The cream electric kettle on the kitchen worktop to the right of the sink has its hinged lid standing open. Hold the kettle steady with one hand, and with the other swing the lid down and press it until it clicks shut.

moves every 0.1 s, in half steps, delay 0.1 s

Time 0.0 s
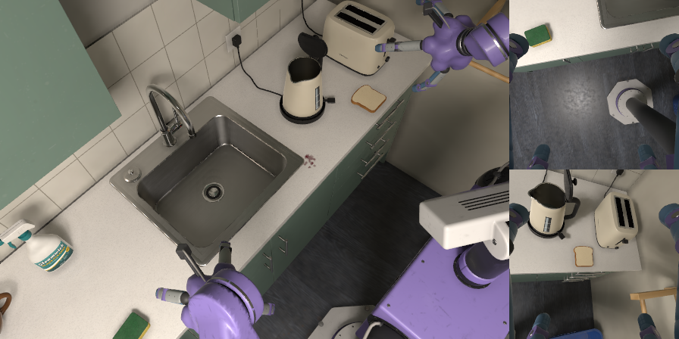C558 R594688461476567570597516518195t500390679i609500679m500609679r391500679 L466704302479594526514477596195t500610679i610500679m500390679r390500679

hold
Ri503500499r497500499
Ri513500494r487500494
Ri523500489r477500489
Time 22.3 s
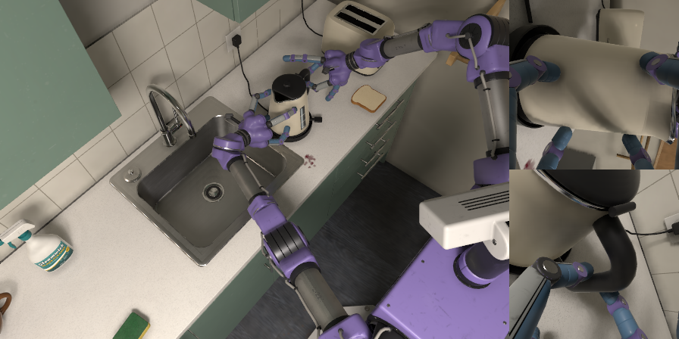C558 R528777519424562519518492598016t500485678i629500670m500521678r370500670 L501781482564528572460433562123t500584679i568500679m499441679r427498679

Ri492500505r508500505 Lt500499500m500501500r501500500
Ri493500504r509500505 Lt500501500i501500500m500499500r499500500
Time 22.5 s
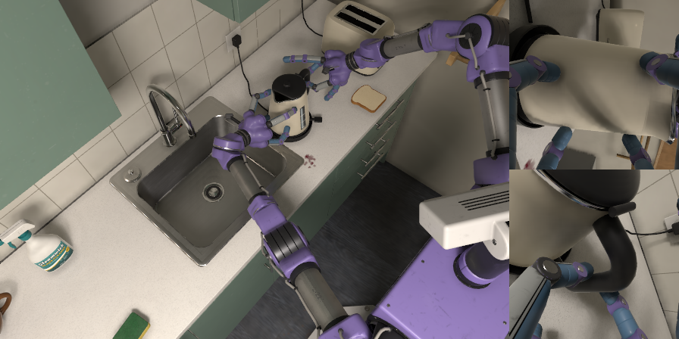C558 R528777519424562519518492598016t500485678i625500673m500521678r375500672 L501781482564528572460433562123t500584679i568500679m499442679r427498679

Lt500503500i504500500m500496500r496500500
Lt500505500i506500500m500494500r494500500
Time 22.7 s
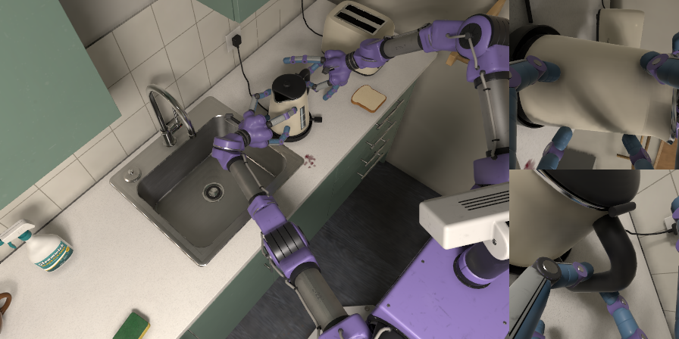C558 R528777519424562519518492598016t500485678i621500675m500521678r380500675 L501781482563528572460433562124t500585679i568500679m499441679r427498678

Lt500514500i522500500m501472500r483501500
Lt500528497i532500500m501460500r474501500
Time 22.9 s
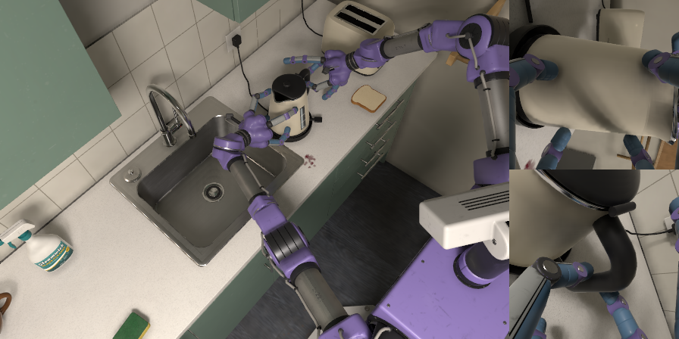C558 R528777519424562519518492598016t500485678i620500676m500521678r382500676 L501781482563528572460432562132t500589679i572500679m499437679r423498679

Ri498500500r502500500 Lt500518500i533500500m501458500r471501500
Lt500508501i522500499m500473499r480501500
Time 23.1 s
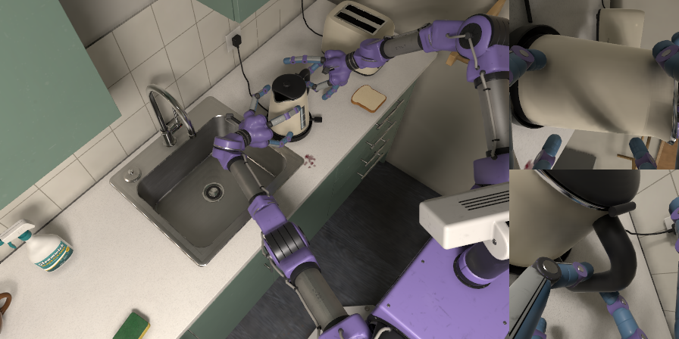C558 R528777519424562519518492598016t500485678i620500676m500521678r382500676 L501781482563528572460432562178t500607678i594500680m500409680r405499679

Ri498500501r502500500 Lt500501501
Ri498500501
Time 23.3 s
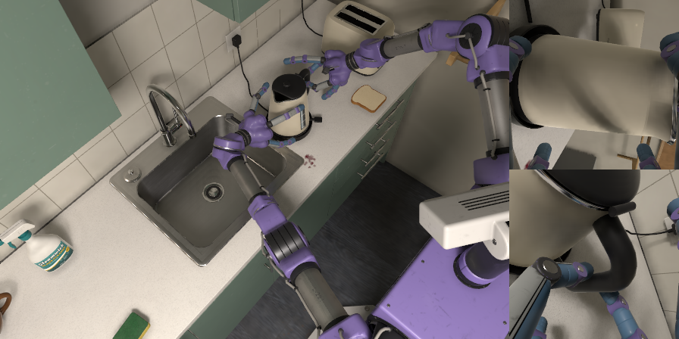C558 R528777519424562519518492598016t500485678i618500676m500521678r384500677 L501781482563528572460432562195t500610679i608500679m500392679r391499679

hold
Lt500499500
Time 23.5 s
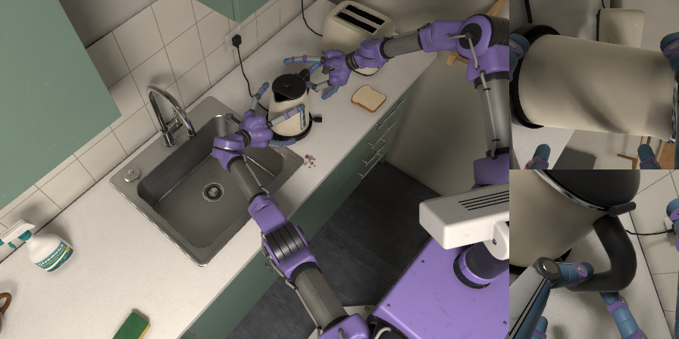C558 R528777519424562519518492598016t500485678i617500677m500521678r385500677 L501781482563528572460432562195t500611679i610500679m500390679r390500679

hold
hold
R505500509
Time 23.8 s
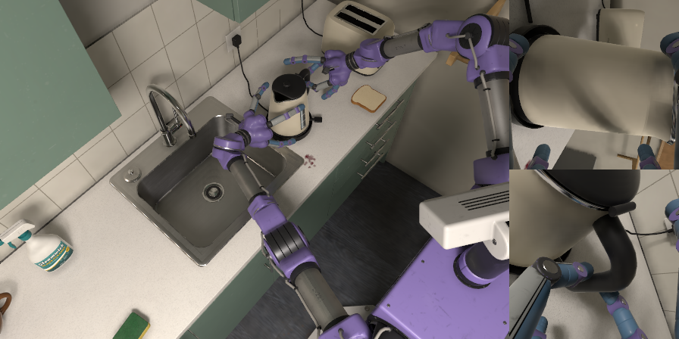C558 R528777519424562519518492598016t500485678i616500677m500521678r385500677 L501781482563528572460432562195t500611679i610500679m500390679r390500679

R511500518
R520500533500498500500
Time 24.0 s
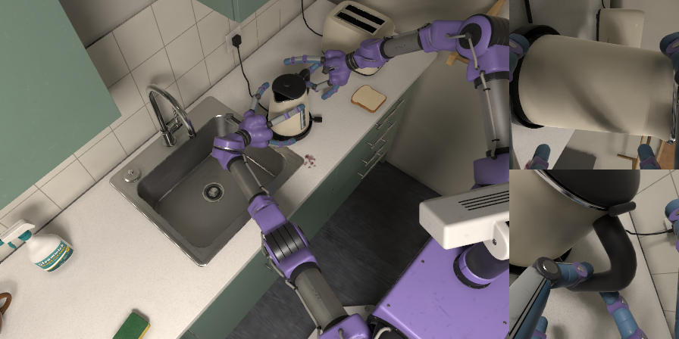C558 R528777520424562518517492598016t500485678i616500677m500520678r385500677 L501781482563528572460432562195t500610679i610500679m500390679r390500679

R526500545500496500500
R527500552
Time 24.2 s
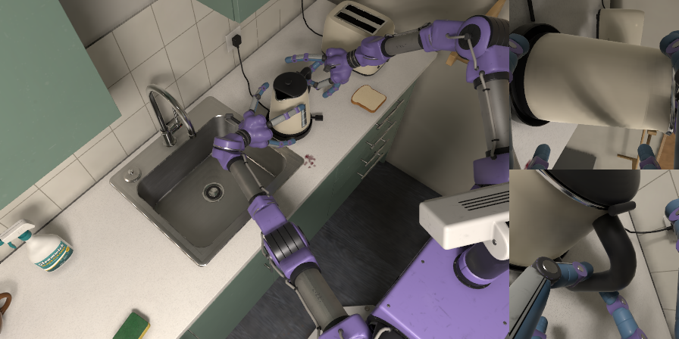C558 R530777522424562518517492598016t500485678i616500677m500520678r385500677 L501781482563528572460432562195t500610679i610500679m500390679r390500679

R528500550500498500500m501474484
R528500550500496500500
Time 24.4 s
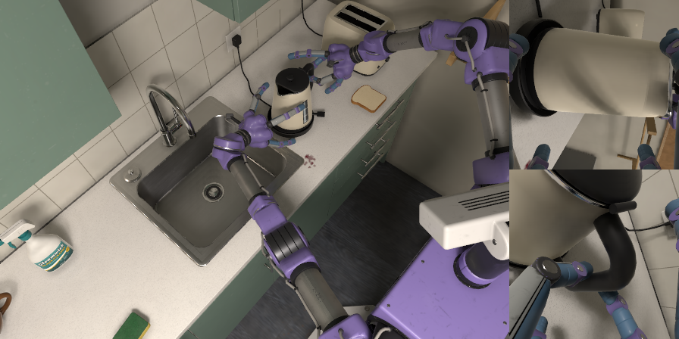C558 R533777527423562517515492599016t500484678i616500677m499520678r385500677 L501781482563528572460432562195t500610679i610500679m500390679r390500679

R527500552
R527500552500498500500
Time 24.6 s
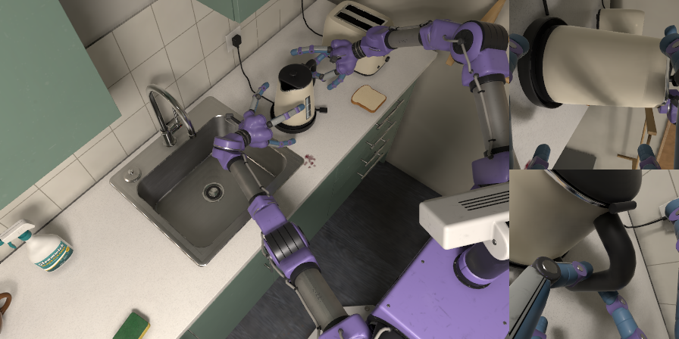C558 R535777532423562515514493599016t500484678i616500677m499520678r385500677 L501781482563528572460432562195t500610679i610500679m500390679r390500679

R526500549502498501500
R519500540502498501500
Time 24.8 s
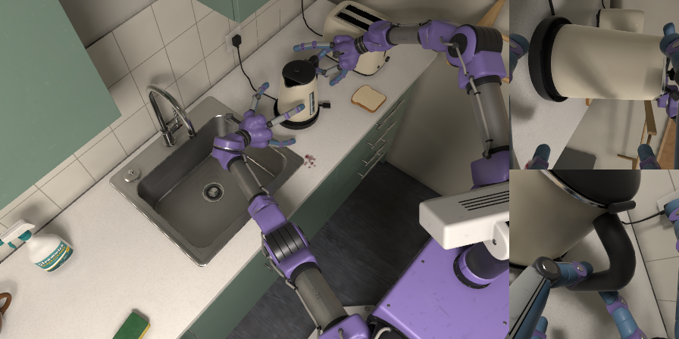C558 R539777538423562514512493599016t500484678i616500677m500520678r385500677 L501781482563528572460432562195t500610679i610500679m500390679r390500679

R513500526
R506500511
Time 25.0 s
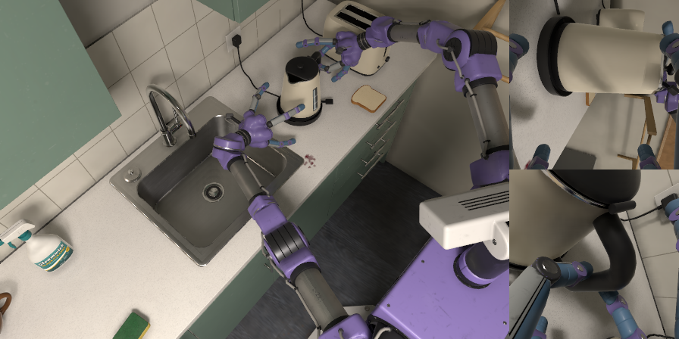C558 R540777541422562514512493599016t500484678i616500677m500520678r385500677 L501781482563528572460432562195t500610679i610500679m500390679r390500679

R504500506
hold
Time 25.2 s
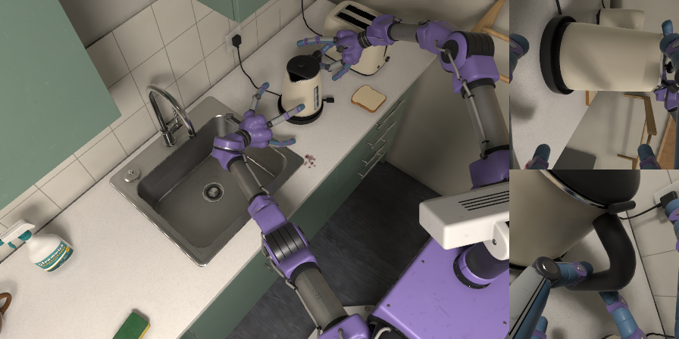C558 R541777542422562513511493599016t500484678i616500677m500520678r385500677 L501781482563528572460432562195t500610679i610500679m500390679r390500679

hold
R500500500500500500500
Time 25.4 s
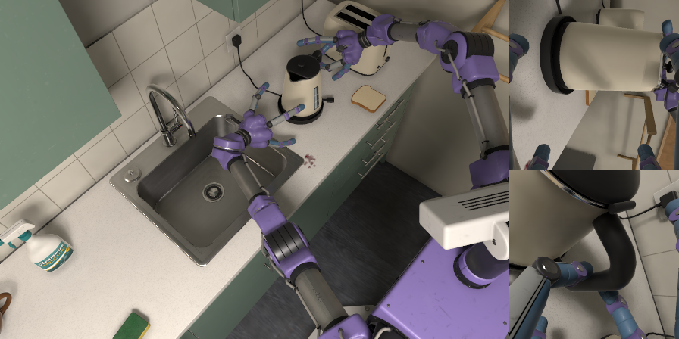C558 R541777543422562514511493599016t500484678i616500677m500520678r385500677 L501781482563528572460432562195t500610679i610500679m500390679r390500679

hold
hold
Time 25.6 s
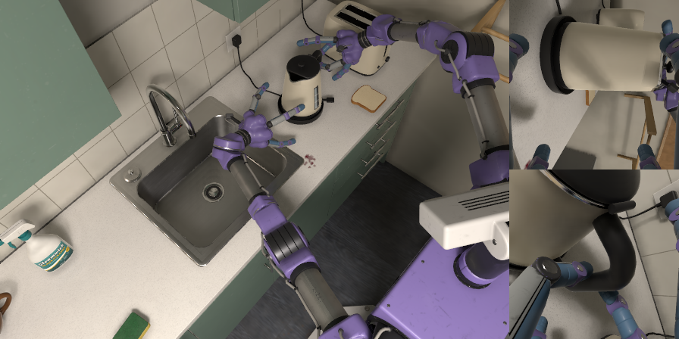C558 R541777542422562513511493599016t500485678i616500677m500520678r385500677 L501781482563528572460432562195t500610679i610500679m500390679r390500679

hold
Rt500517489m501478487 L494502495
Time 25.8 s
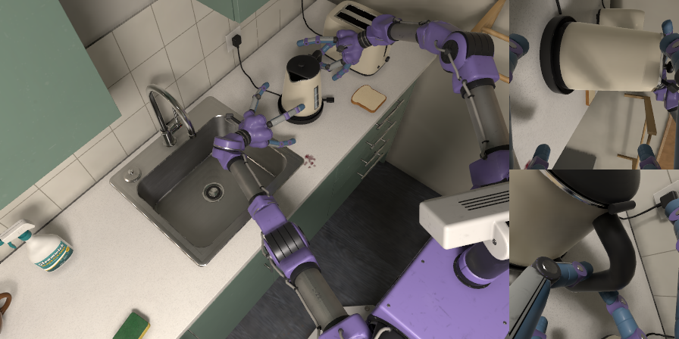C558 R541777542422562513511493599016t500485678i616500677m500520678r385500677 L501781482563528572460432562195t500610679i610500679m500390679r390500679

R504500500t500507496m501490495 L486504487
R515496496t500499500m500501500 L479502479
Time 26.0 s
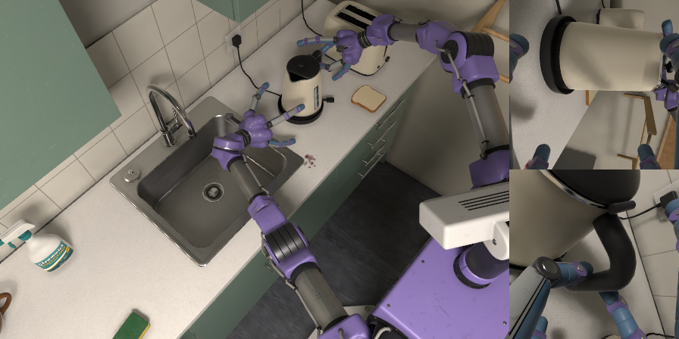C558 R541777542422562513511493599016t500484678i616500677m500520678r385500677 L500781482563528572460432562195t500610679i610500679m500390679r390500679

R531490490t500497500m500503500 L481500474
R547472484499500502500t500496500m500504500 L485494471501502498500
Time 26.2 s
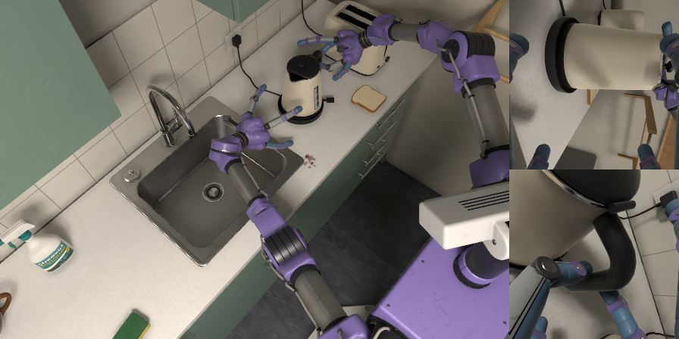C558 R542777542422562514512493599018t500483679i616500677m500521678r385500677 L498781480563528572460432562195t500610679i610500679m500390679r390500679

R555454481499498502500t500484500i512500494m500514500r487500494 L488492468501504498500
R549440485499496502500i519500489m500512500r479500489 L490490469499506497500
